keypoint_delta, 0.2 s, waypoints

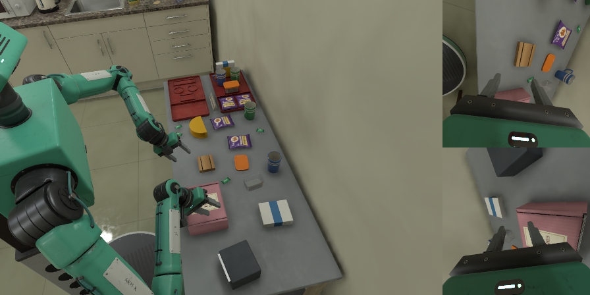R -82 907 535, 64 76 13, -74 65 -15, 50. L -225 905 807, 47 87 12, 86 -49 16, 68. Base. Camera 1045, -4 73 68, 100 5 0

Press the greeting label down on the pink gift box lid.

R540492471495506499492503498 L500500500 B500500500
